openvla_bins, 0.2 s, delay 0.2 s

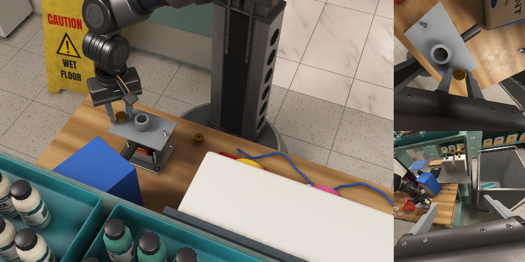R -449 -440 1035, -10 99 -3, -99 -10 10, 110. L -181 -39 1108, 1 62 78, -94 28 -21, 32. Camera 972, -1 -61 -79

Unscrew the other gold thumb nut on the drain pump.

128 128 128 128 128 128 255 128 128 128 130 182 195 74
